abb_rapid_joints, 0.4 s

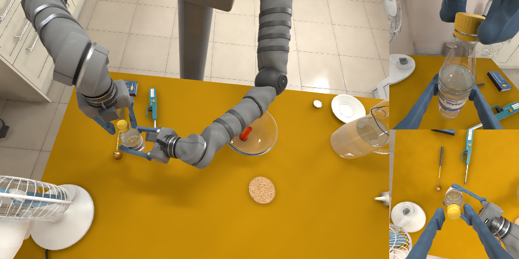R joints 89 8 -76 64 -143 128 151, 621 -16 1035, 0 0 -100, -61 79 0, 44. L joints 51 22 -51 67 -93 75 -93, 620 -27 905, 0 -91 -42, -100 0 0, 55. Camera 795 221 1585, -38 -8 -92, -31 95 5
T_ROB_R: MoveAbsJ [89.2,8.3,-76.0,63.7,-142.6,127.9,151.4], vmax, fine, tool0;
T_ROB_R: g_MoveTo 43.5;
T_ROB_L: MoveAbsJ [50.8,21.5,-50.5,67.3,-92.6,74.9,-93.1], vmax, fine, tool0;
T_ROB_L: g_MoveTo 55.0;

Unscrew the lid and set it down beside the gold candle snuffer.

T_ROB_R: MoveAbsJ [89.2,8.4,-76.0,63.7,-142.6,127.8,151.4], vmax, fine, tool0;
T_ROB_R: g_MoveTo 19.5;
T_ROB_L: MoveAbsJ [50.8,21.6,-50.5,67.5,-92.7,74.9,-92.9], vmax, fine, tool0;
T_ROB_L: g_MoveTo 51.2;
